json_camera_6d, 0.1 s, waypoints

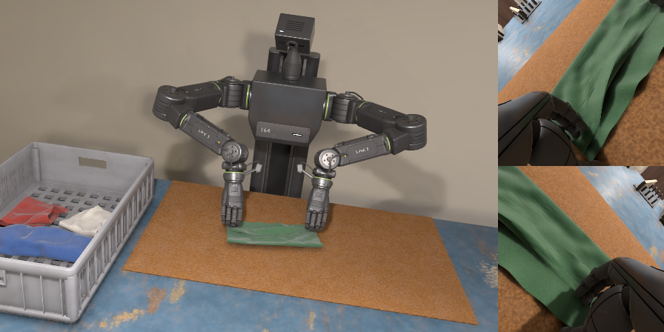R -43 161 1539, -12 82 56, 7 57 -82, 36, tips 13 15 105, 17 64 105, 3 64 105, -11 64 102, -23 66 92. L 190 175 1565, -6 82 56, 25 -53 81, 36, tips 13 -15 104, 17 -64 105, 4 -64 105, -10 -64 102, -23 -66 92. Base. Camera 807, 10 -90 -41
{"right": {"position": [-0.043, 0.161, 1.539], "rotation": [0.990, 0.055, 0.129, 0.075, 0.570, -0.818], "gripper": 0.036, "thumb": [0.013, 0.015, 0.105], "index": [0.017, 0.064, 0.105], "middle": [0.003, 0.064, 0.105], "ring": [-0.011, 0.064, 0.102], "little": [-0.023, 0.066, 0.092]}, "left": {"position": [0.190, 0.175, 1.565], "rotation": [-0.967, -0.192, 0.171, 0.248, -0.532, 0.809], "gripper": 0.036, "thumb": [0.013, -0.015, 0.104], "index": [0.017, -0.064, 0.105], "middle": [0.004, -0.064, 0.105], "ring": [-0.010, -0.064, 0.102], "little": [-0.023, -0.066, 0.092]}, "base": [0.000, 0.000, 0.000]}

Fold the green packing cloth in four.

{"right": {"position": [-0.043, 0.158, 1.542], "rotation": [0.990, 0.052, 0.132, 0.080, 0.565, -0.821], "gripper": 0.037, "thumb": [0.013, 0.015, 0.105], "index": [0.018, 0.065, 0.105], "middle": [0.003, 0.064, 0.105], "ring": [-0.011, 0.064, 0.102], "little": [-0.023, 0.065, 0.092]}, "left": {"position": [0.190, 0.172, 1.569], "rotation": [-0.967, -0.187, 0.174, 0.248, -0.529, 0.811], "gripper": 0.036, "thumb": [0.013, -0.014, 0.104], "index": [0.017, -0.063, 0.105], "middle": [0.004, -0.064, 0.105], "ring": [-0.010, -0.064, 0.102], "little": [-0.023, -0.065, 0.092]}, "base": [0.000, 0.000, 0.000]}
